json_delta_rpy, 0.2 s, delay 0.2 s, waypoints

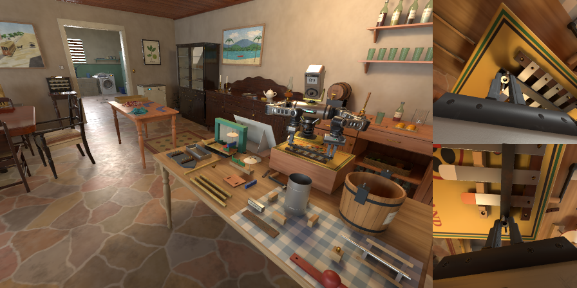R 508 -10 210, 0 0 -100, 100 4 0, 17. L 571 247 209, 0 0 -100, 18 -98 0, 17. Base. Camera 1896 289 729, -76 -52 -39, -57 82 2

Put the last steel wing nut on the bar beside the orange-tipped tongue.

{"right": {"position": {"x": 0.3, "y": 0.1, "z": -1.9}, "rotation": {"roll": 0.0, "pitch": 0.0, "yaw": -27.0}, "grip": 0.00}, "left": {"position": {"x": 1.7, "y": -0.6, "z": -1.4}, "rotation": {"roll": 0.0, "pitch": 0.0, "yaw": -27.5}, "grip": 0.00}, "base": {"forward": 0.7, "left": 0.1, "turn_left": 0.0}}
